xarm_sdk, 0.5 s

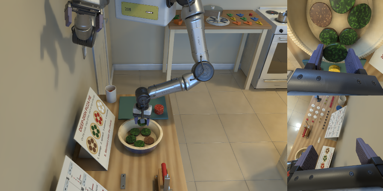R 609 22 727, 64 31 -70, 69 -63 35, 94. L 347 130 100, 0 0 -100, 21 -98 0, 54. Base. Camera 1296 525 1044, -74 -30 -60, -39 92 1
right.set_servo_cartesian([608.9, 22.0, 727.2, 153.8, -38.3, 64.7])
right.set_gripper_position(850)
left.set_servo_cartesian([346.6, 130.3, 99.8, -179.8, -0.1, 12.2])
left.set_gripper_position(491)
base.move(0.0, 0.0, 0.0)

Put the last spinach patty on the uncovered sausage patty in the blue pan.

right.set_servo_cartesian([609.0, 22.0, 727.3, 153.9, -38.3, 64.7])
left.set_servo_cartesian([393.4, 188.6, 92.6, -180.0, 0.0, 2.8])
left.set_gripper_position(483)
base.move(0.0, -0.1, 0.0)
